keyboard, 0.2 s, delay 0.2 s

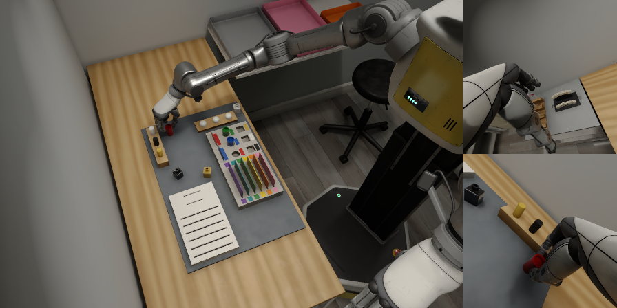R -240 1103 886, -3 100 -1, -82 -3 -57, 14, tips 15 29 135, 16 70 136, 7 47 80, -11 43 71. L 234 599 141, 0 100 0, 81 0 59, 104, tips 9 10 133, 25 -112 135, 7 -113 135, -11 -113 131. Base. Camera 1156, 0 82 57, 100 0 0

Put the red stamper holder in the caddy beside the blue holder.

R> d3 r7 s2 e1 x14 thumb 1 9 -3 index 1 -8 -4 middle 0 0 -3 ring 0 0 -2
